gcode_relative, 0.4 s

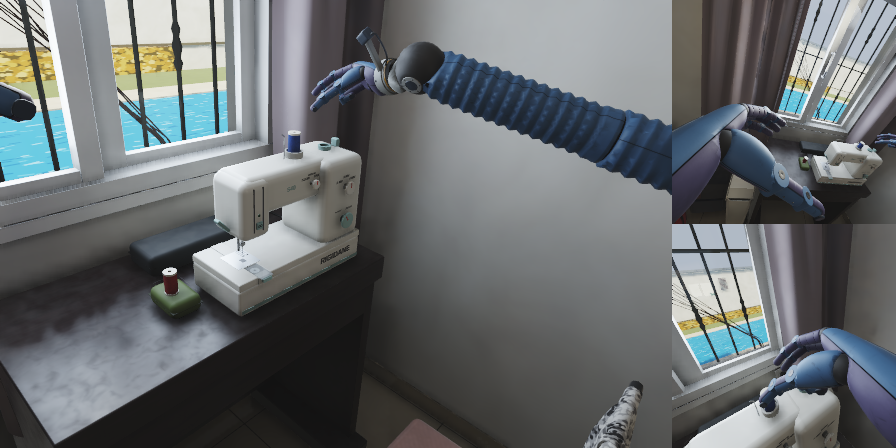R 1009 -498 421, 70 43 -57, 62 -77 17, 46, tips 14 11 144, 24 72 143, 6 72 142, -9 31 70. L 692 158 566, 27 -84 -48, -96 -27 -7, 116, tips 15 27 139, 23 -111 142, 6 -111 142, -11 -111 137. Camera 351 210 623, 57 -69 -45, -74 -66 7

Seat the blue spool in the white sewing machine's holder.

M2
